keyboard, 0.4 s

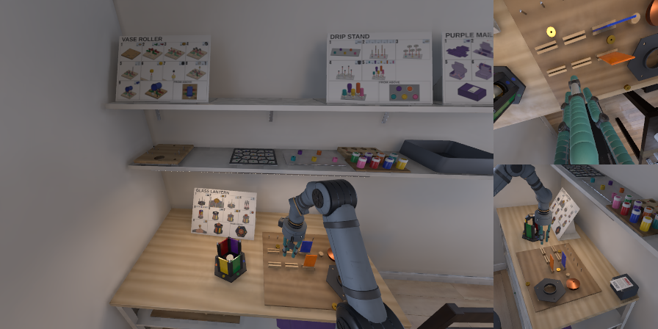R 207 757 515, -2 100 0, 93 2 37, 32. Base. Camera 918, 0 47 88, 100 0 0

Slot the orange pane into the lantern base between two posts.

> d82 f6 w5 q4
